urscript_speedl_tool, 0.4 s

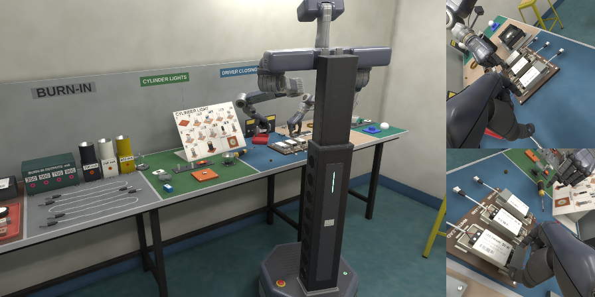R 438 675 1977, 0 100 0, -87 0 -49, 24, tips 15 19 124, 15 72 125, 7 45 63, -10 42 56, -22 42 51. L 211 616 1847, 1 100 -1, -95 1 -31, 37, tips 15 -11 125, 15 -83 125, 6 -44 74, -10 -41 66, -22 -39 59. Base. Camera 733, -1 36 93, 100 3 0

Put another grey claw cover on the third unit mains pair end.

speedl(in_tool([0.003, -0.002, 0.028, 0.00, 0.00, 0.00]), a=5) # right
rq_move(231) # right
set_thumb([0.000, 0.000, 0.000]) # right
set_index([0.000, 0.000, 0.000]) # right
set_middle([0.000, 0.000, 0.000]) # right
set_ring([0.000, 0.000, 0.000]) # right
set_little([0.000, 0.000, 0.000]) # right
speedl(in_tool([0.000, 0.000, 0.000, 0.00, 0.00, 0.00]), a=5) # left
rq_move(155) # left
set_thumb([0.000, 0.000, 0.000]) # left
set_index([0.000, 0.000, 0.000]) # left
set_middle([0.000, 0.000, 0.000]) # left
set_ring([0.000, 0.000, 0.000]) # left
set_little([0.000, 0.000, 0.000]) # left
set_base([0.000, 0.000, 0.000])
